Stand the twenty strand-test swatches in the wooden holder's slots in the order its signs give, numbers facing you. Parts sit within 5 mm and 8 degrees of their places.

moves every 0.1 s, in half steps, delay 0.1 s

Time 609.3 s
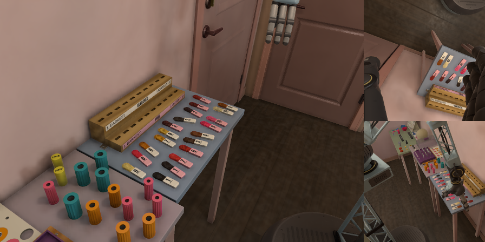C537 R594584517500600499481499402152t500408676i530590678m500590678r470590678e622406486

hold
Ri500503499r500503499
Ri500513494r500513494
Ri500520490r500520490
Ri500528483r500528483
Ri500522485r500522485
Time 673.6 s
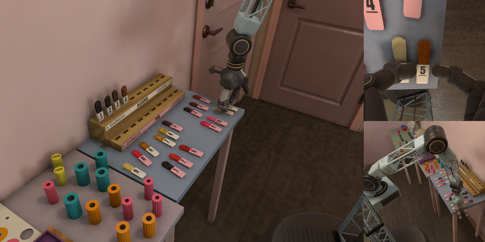C537 R557659497502600503555497583023t500475658i530625657m500522660r470624657e592480486

R502508499t500500501
hold
Rt500499502
hold
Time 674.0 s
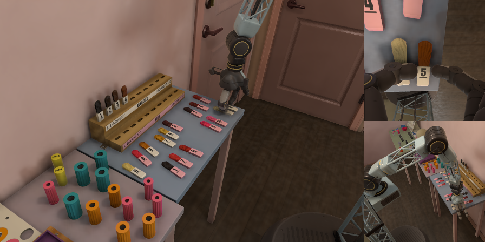C537 R557660497502600502555497583022t500477656i530625657m500522660r470624657e592480487

Rt500499502m500498500
R506506506t500503502m500494500
R509506511503500498500
R509506511t500503501m500494499
R504504507505500497500t500498501m500499500
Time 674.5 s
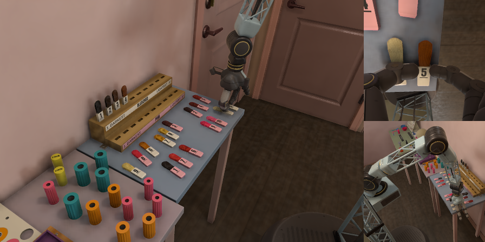C537 R558660498502600503555496583015t500479658i530625657m500518661r470624657e592480487

Rt500500499i500499501m500496498r500499501
R500504500505500497500t500502498i500496504m500494496r500493506
R500500500505500497500t500504498i500492507m500492496
R499498498505500497500t500504499i500492507r500492506
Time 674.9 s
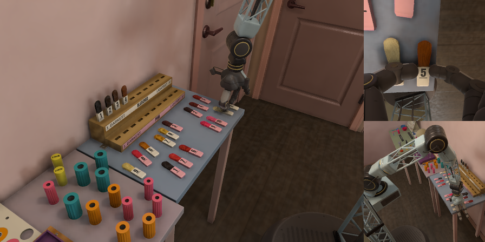C537 R559660499504600506555493583015t500478657i530621660m500517660r470620661e589480484

R499496498t500505499i500492507r500492506
R502494499503500501500i500491506r500492506
R501488497506498506500t500505498i500493505r500492505
R497480492509498513500t500505497i500496503r500492505
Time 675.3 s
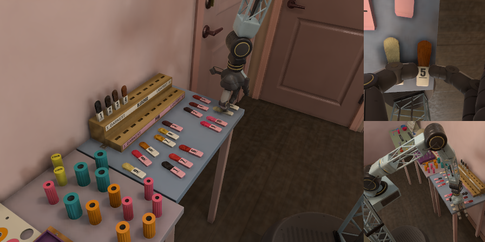C537 R559659499502600509555492583015t500478658i530608671m500517660r470610668e585478479

R492478488510498515500r500492505
R491480489507498515500r500492505
R489480490507498515500r500492504
R487478491510498515500
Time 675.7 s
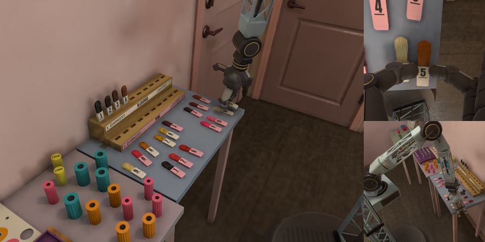C537 R557654497491599514554493584015t500478658i530608670m500517660r470601674e573473461

R476470485511498517500e441496397
R466464477513498520500r500496501e459490410
R458458475515496524500e468486416
R443454470517496527500
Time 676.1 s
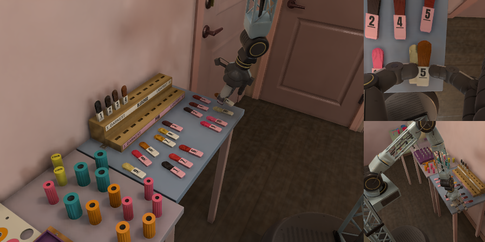C537 R550647493476594522554494584015t500478658i530608670m500517660r470595676e563471442

R429450467518496529500
R421450470517496530500
R414454474517496530500e472508411
R409460477517498530500e470518412
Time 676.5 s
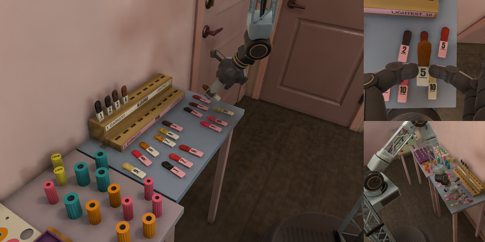C537 R533636487456584532552495585015t500478658i530608670m500517660r470594676e557470422

R404468476518498529500e469528418
R404474476518496529500e468538425
R404480481518496531500e467548431
R403488479518498531500e468558435
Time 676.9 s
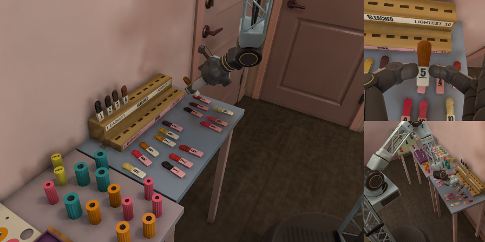C537 R512629483439568541551495586015t500478658i530608670m500517660r470594676e551476406

R402496477518498529500e467568438
R403500479518498529500e468576442
R403504479518498531500e468582447
R403508479518498531500t500506497m500493498e471588455
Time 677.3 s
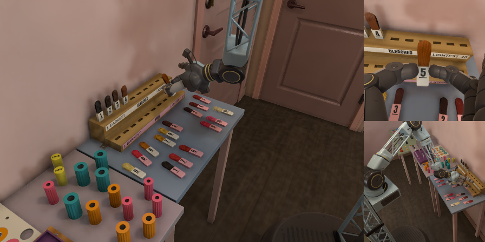C537 R491627479426548547551494586015t500478658i530608670m500517660r470594676e545490394

R406510480519498530500e474590460
R411510484518498529500e478592462
R420510487518498529500
R433512488517498530500
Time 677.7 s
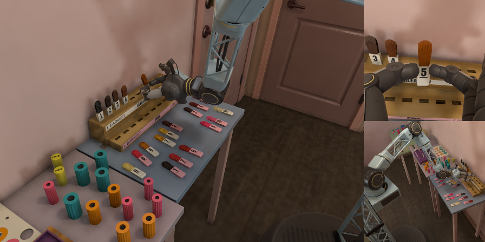C537 R472628475418524551551493586015t500479658i530608670m500518662r470594676e540509386

R447514496517498530500
R461514502517498527500
R474512505514498522500
R486508504508498516500
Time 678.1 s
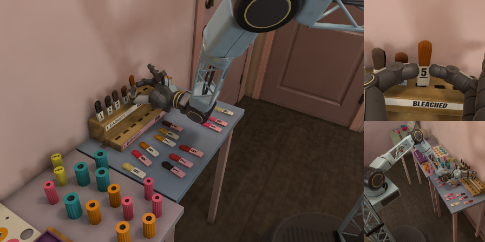C537 R462629475414502552551492585015t500479658i530608670m500518662r470594676e538526386

R495506503
R498504501502500503500
hold
hold
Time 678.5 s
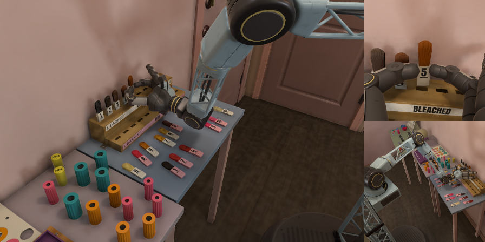C537 R462630475414498551551492585015t500479658i530608670m500518662r470594676e538529387

hold
R497504499498508501500e501504490
R496512498498514501500
R498516497
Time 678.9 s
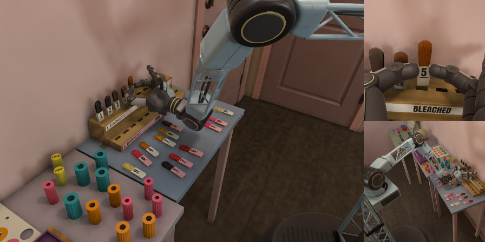C537 R461631475417498556556493583015t500479658i530608670m500518662r470594676e538530385

R503516501500504500500
R502514503
R500510500502500499500
R500508500503500498500
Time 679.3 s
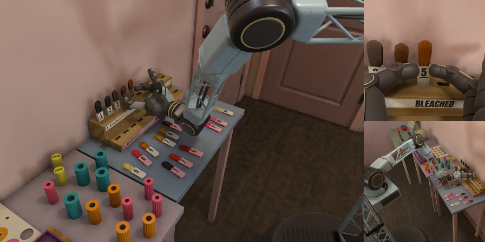C537 R461634475418498557557493582015t500479658i530608670m500518662r470594676e538533386

R501506502
R501504502
hold
hold
R503502501500498500500t500502499m500496498
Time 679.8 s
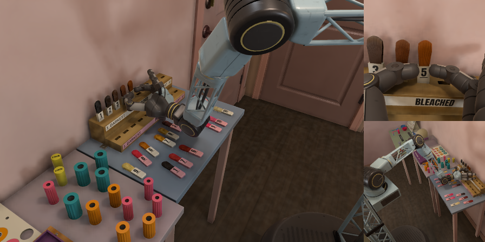C537 R461635475418498557557491582015t500479658i530608670m500518662r470594676e538533386

Rt500501500m500499500
R503502501498498501500t500499500m500501500
hold
Rt500498500m500502500
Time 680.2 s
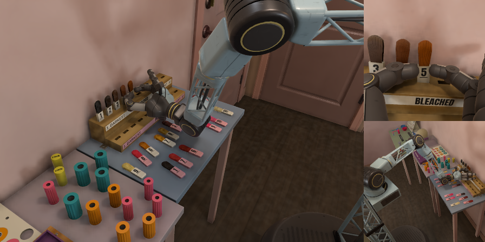C537 R462635475417498556556491582015t500479658i530608670m500518662r470594676e538534386

Rt500498500i500501499m500502500r500503499
Rt500496500i500502499m500505500r500505498
Rt500497500r500506497
R503500501t500499500r500506497
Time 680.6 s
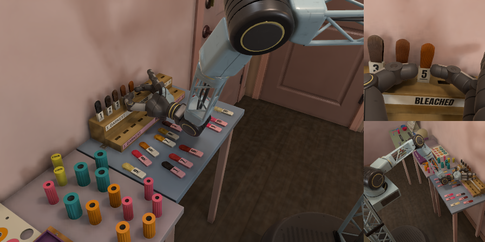C537 R462635475417498556556491582021t500476658i530608670m500521662r470595676e538534386

R506500498
R513498494495500496500
R520494487489500490500
R528488480483502485500
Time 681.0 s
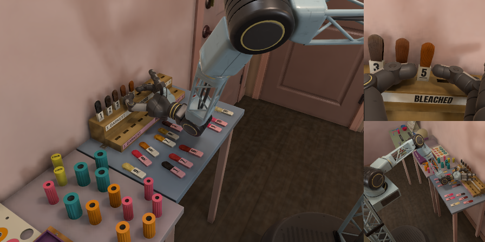C537 R464635474417501556556491583024t500476658i530610669m500523662r470600673e538529385

R531484475479502478500i500507495m500500499r500510494
R533484467475502473500i500509493m500499499r500514492e514392489
R533486459474502471500i500511491m500499499r500514491e519392488
R532488453474502471500i500508493m500499499r500512492e523394492
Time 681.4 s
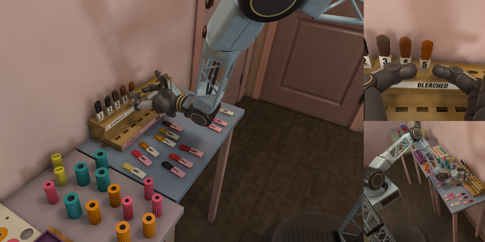C537 R471632468420523555556495583024t500476658i530616665m500523661r470611667e540508382

R530490450474502471500i500508493r500510492e527398497
R526494448474504471500i500505496r500508494
R523498447474504471500i500505496r500505496
R523504447474504471500i500504496
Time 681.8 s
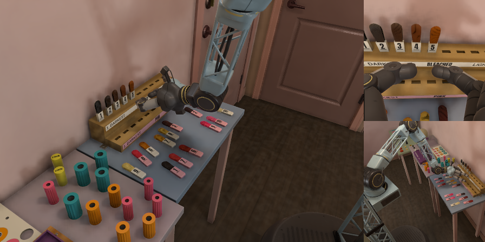C537 R477631457428548550557499582023t500476658i530621660m500522660r470623658e546488382

R526508448474504471500r500501499
R521512448476504470500i500503497
R518520450475504469500i500503497
R513526454475504469500
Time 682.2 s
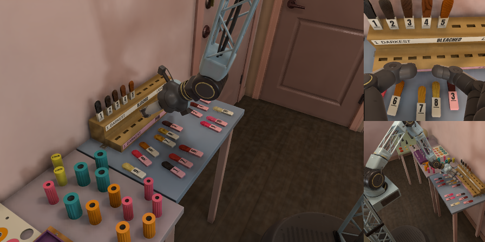C537 R482634445442570542560502580023t500476658i530621660m500522660r470625657e551477385

R507530455476504470500
R505534459476506470500i500503497
R498536461476506470500
R493536467476506470500
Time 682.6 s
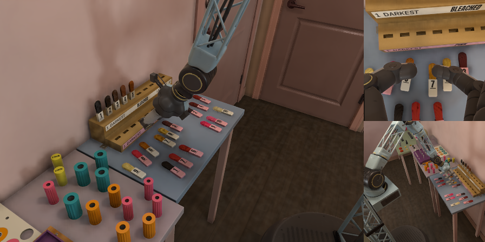C537 R484641436460587530563502577023t500476658i530620661m500522660r470625657e551476387

R488536470476506470500i500503497
R485536474478506469500
R484534479478506469500i500503497e479542530
R488530484479506471500i500506494
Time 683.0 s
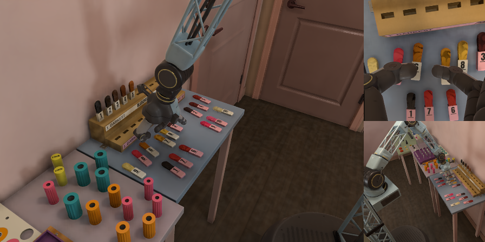C537 R483649429482597516567500574023t500476658i530618663m500522660r470625657e547483391

R490524492480506472500
R491516494483504478500
R495510496489502486500
R498506501495502492500
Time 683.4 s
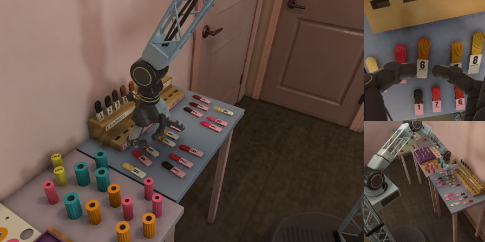C537 R481654426499600505570497571023t500476658i530619662m500522660r470625657e545490396

Ri500506495
Ri500503497
Ri500504497
R500498500i500503497
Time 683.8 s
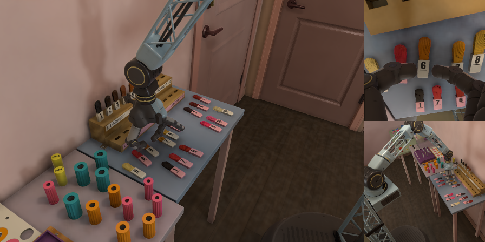C537 R481654426503600503570496571023t500476658i530622660m500522660r470625657e544493397

R500504500
R500514500
R498522501
R498526501
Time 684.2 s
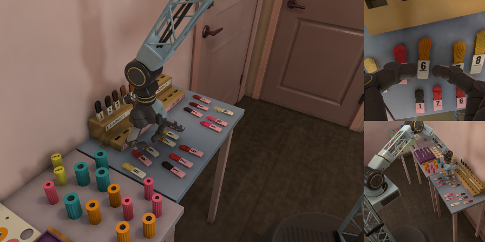C537 R481656426503600503570496571023t500476658i530625657m500522660r470625657e543495398

R500524500
R500516500
R500508500
hold
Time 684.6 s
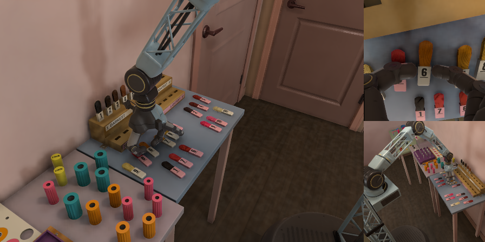C537 R481660426503600503570496571023t500476657i530625657m500522660r470625657e542498398

hold
R504502502t500503501m500496500
R505502504502500499500t500504501m500495500
R504502502503500498500m500495500
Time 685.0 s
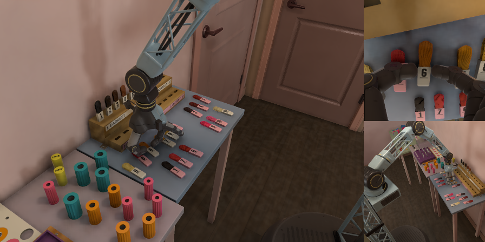C537 R481661427503600503570496571018t500478658i530625657m500519660r470625657e542497398

R503502501502500496500t500504500m500495500
R500502500502500496500t500499500m500499500
R500502500504500495500t500500499i500498502m500496498r500498502
R500500500t500502498i500493506m500493496r500493506
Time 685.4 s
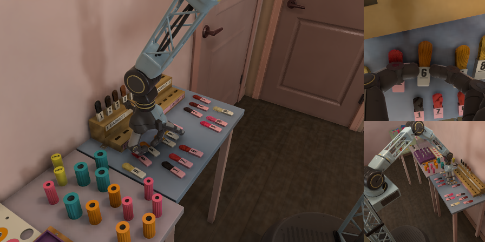C537 R481660427505600505570493571015t500479658i530625657m500518661r470625657e542499395

R499498498503500498500t500504498i500493506m500492496r500493506
R500494500i500492506r500492506
R502492499503498501500t500505498i500492506m500492496r500492506
R503484501505496508500i500492506r500492506
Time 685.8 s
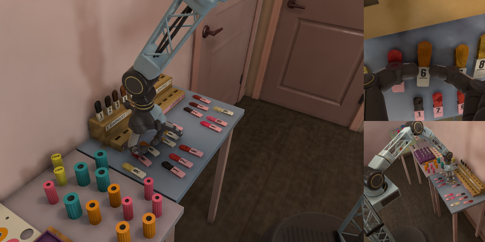C537 R481660427506600507570491571015t500479658i530615664m500517660r470615665e542498394

R504478502510496515500i500492505r500492505
R505470508512494523500i500492505r500492505
R505464516516492528500i500492505r500492505
R507456526518492531500i500492505r500492505
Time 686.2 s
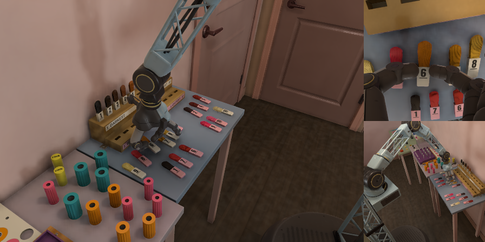C537 R482654429489598515568496574015t500479658i530606671m500517660r470606671e546488390

R507450533521492532500i500492504r500492504
R504448543521492532500
R501450549519492530500
R497450554519492530500i500496501r500496501
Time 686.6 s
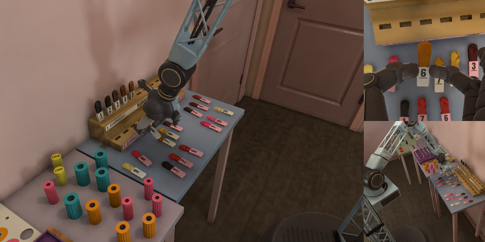C537 R482644437468591526564500577015t500479658i530598675m500517660r470598675e549479389

R494452556519494530500
R490456559521494529500e503494505
R485462562522494531500
R482470561522494531500
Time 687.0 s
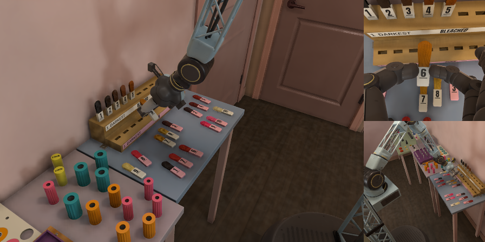C537 R479633451446575537559502581015t500479658i530594676m500517660r470594676e552474393

R483476563522494531500
R483484563524494530500
R483492563524494530500e473560506
R481498562522496531500e469574508
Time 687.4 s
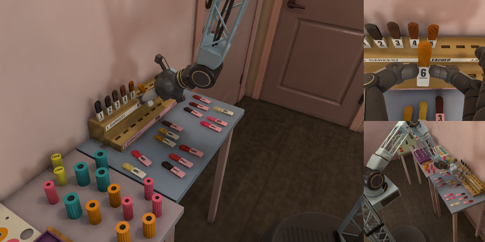C537 R475628465430555545554500584015t500479658i530594676m500517660r470594676e548483396

R482504564522496531500e468584513
R482506561524496530500e468594513
R484508556525496531500
R484512546525498531500
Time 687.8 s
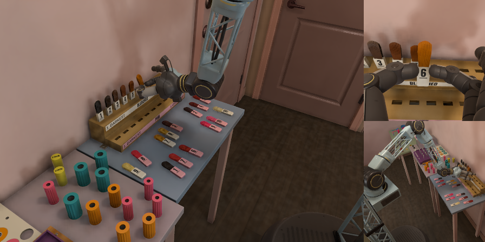C537 R471628478419530550552498586015t500479658i530594676m500517660r470594676e541500399

R485514536524498530500
R487512528523498528500
R489510519521498525500
R493508512515500519500e493570500
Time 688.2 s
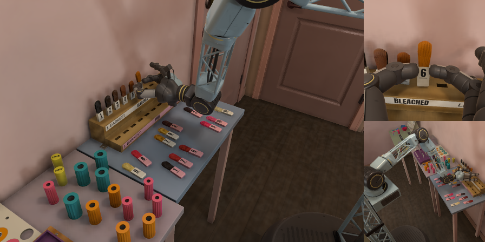C537 R468629484414505551551494586015t500479658i530594676m500517660r470594676e538520402

R494506506510500512500
R497504499504500507500
hold
hold
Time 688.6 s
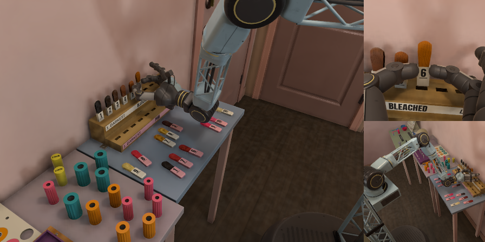C537 R467630485414498551551493585015t500479658i530594676m500517660r470594676e538526401

hold
R497504499
R496510500
R496514500
R500516500
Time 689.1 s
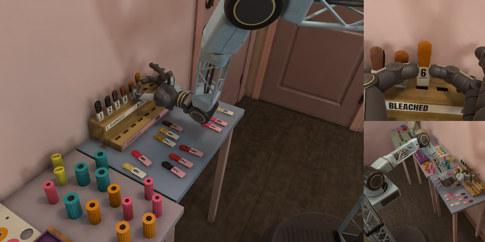C537 R467631485414498551551493585015t500479658i530594676m500517660r470594676e537527402

R503514501502500499500
R501512502
R500510500502500499500
R500508500502500499500
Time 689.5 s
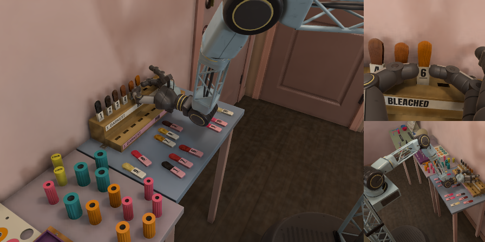C537 R467634485414498551551492585015t500479658i530594676m500517660r470594676e537530402

R500506500
hold
hold
hold
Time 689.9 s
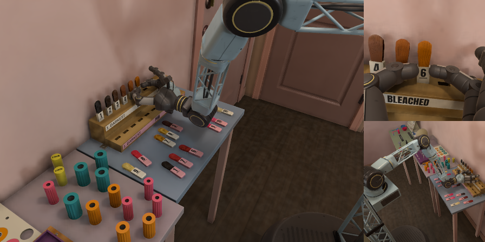C537 R467635485414498551551490585015t500479658i530594676m500517660r470594676e537530402

R503502501498498501500t500503498m500496498
Rt500501500m500499500
Rt500499500m500501500
hold
Rt500498500m500502500
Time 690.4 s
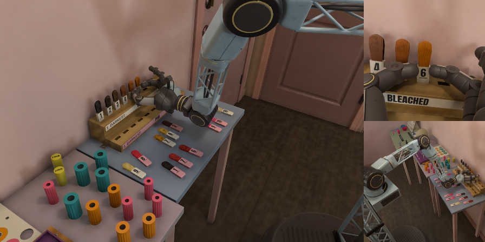C537 R467635485414499551551490586015t500479658i530594676m500517660r470594676e537530402

R501502502499498503500t500498500i500502499m500503500r500503499
Rt500497500i500504498m500504500r500505498
Rr500506497
hold
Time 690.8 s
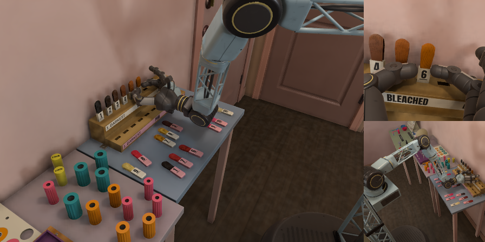C537 R467635485414498550550490586021t500476658i530596675m500521660r470596675e537531402

R503502501r500504498
R506502498497500499500
R511500495496500498500r500503499
R520496487491500494500r500502499
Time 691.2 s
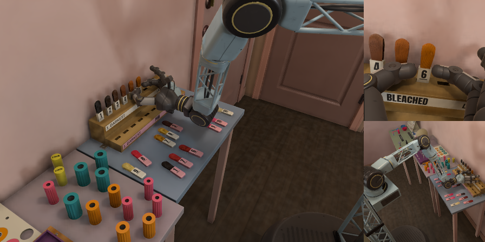C537 R468635484413499550550490586023t500475658i530598674m500522660r470599674e537530402

R529492482487502487500
R536488475483502478500e506420480
R539484468480502472500i500510495r500509495e511404476
R540484462479502471500t500501500i500518490r500516490e516396480
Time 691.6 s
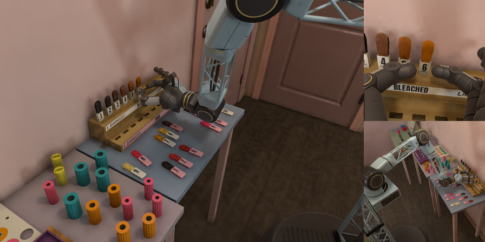C537 R474634480415514550549493587023t500475658i530598674m500522660r470601673e539514398

R540488458478502469500r500518488e521396484
R539490453478502469500i500516489r500514490e525398487
R537494450478502469500i500511492r500509493e528404489
R533498448478502469500i500508494r500505496e531410492
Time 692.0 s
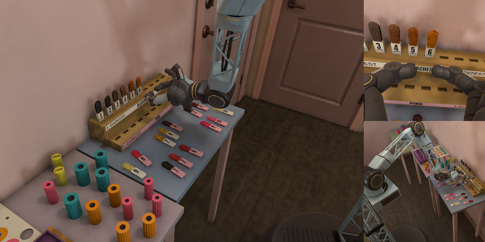C537 R483632470421540547550496587023t500476658i530619662m500522660r470621660e543494395

R533502448479502468500e531416497
R531504449478502466500i500501499e532424501
R531510449478502466500i500501499r500501499
R528518451479504468500
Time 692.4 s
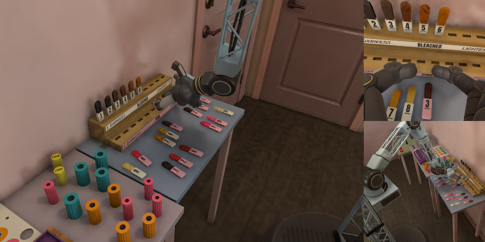C537 R490633459433563540550498586023t500476658i530623658m500522660r470624657e550478394

R524524456479504468500i500502498
R518528458477504467500
R513532461478504466500
R506534465479504468500i500503497
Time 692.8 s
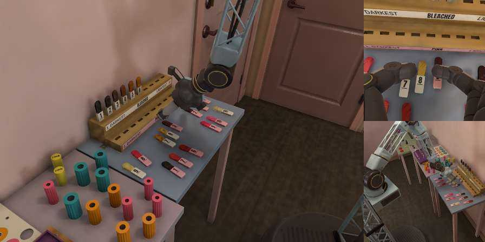C537 R495639449451581531553500585023t500476658i530623659m500522660r470625657e553472398

R500536467479504468500
R494536473479504468500
R492536477479504468500
R488534481479504468500
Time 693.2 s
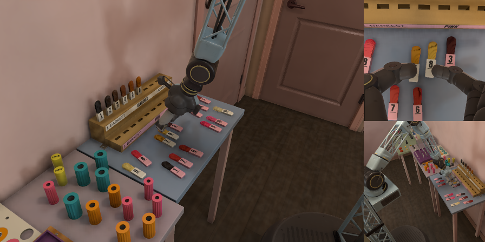C537 R496647442472594520556499583023t500476658i530623659m500522660r470625657e552475406

R487528487479504468500
R488524493483504470500
R490520495485502474500e489538545
R494514494488502481500e493530540
